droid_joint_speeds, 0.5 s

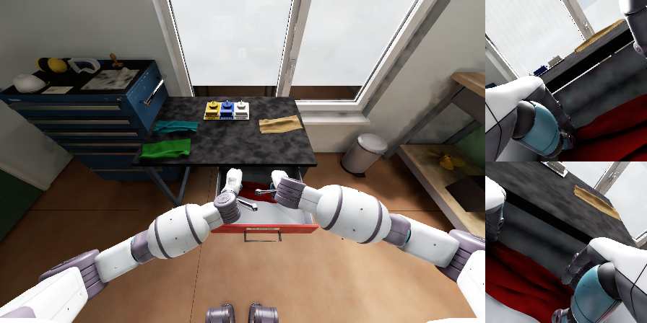R joints 53 48 -65 125 8 -83 80, 557 -148 737, 2 0 -100, 98 -17 2, 46, tips 22 24 153, 30 91 155, 6 91 155. L joints 43 33 -63 115 -26 -69 75, 617 30 717, 41 0 -91, -91 1 -41, 0, tips 22 -47 154, 31 -64 155, 6 -63 154. Torso joints 466. Base. Head 0 52. Camera 198 0 1419, 62 0 -79, 0 -100 0

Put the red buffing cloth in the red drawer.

[0.07, -0.02, 0.00, -0.10, 0.04, 0.06, -0.03, 0.61, 0.000, 0.000, 0.000, 0.000, 0.000, 0.000, 0.000, 0.000, 0.000, 0.00, 0.00, 0.00, 0.00, 0.00, 0.00, 0.00, 1.00, 0.000, 0.000, 0.000, 0.000, 0.000, 0.000, 0.000, 0.000, 0.000, -0.001, 0.000, 0.000, 0.000, 0.00, 0.00]
